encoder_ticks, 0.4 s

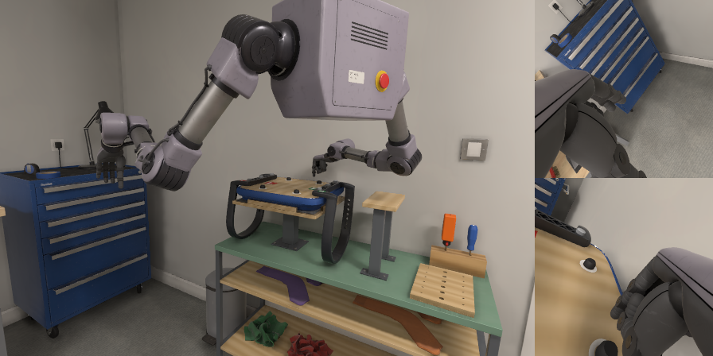R joints -1 37 100 29 -41 14, 544 -461 1035, 34 4 -94, 94 -5 34, 0, tips 21 44 80, 20 47 124, 5 43 75, -11 40 66, -27 38 60. L joints 24 24 90 24 -77 0, 592 424 1066, 0 0 -100, -100 0 0, 96, tips 15 12 123, 26 -105 124, 5 -106 125, -16 -106 122, -40 -102 103. Torso joints 613. Base. Camera -519 555 1263, 81 -55 -17, -56 -83 2
2033,2470,3190,2379,1586,2202,0,21,44,80,20,47,124,5,43,75,-11,40,66,-27,38,60,2319,2325,3074,2326,1172,2050,96,15,12,123,26,-105,124,5,-106,125,-16,-106,122,-40,-102,103,613,0,0,2048

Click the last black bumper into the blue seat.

1965,2498,3184,2389,1660,2218,0,21,44,80,21,47,124,5,43,75,-11,40,66,-27,38,60,2318,2325,3075,2324,1173,2050,96,15,12,123,26,-105,124,5,-106,125,-16,-106,122,-40,-102,103,613,0,0,2048
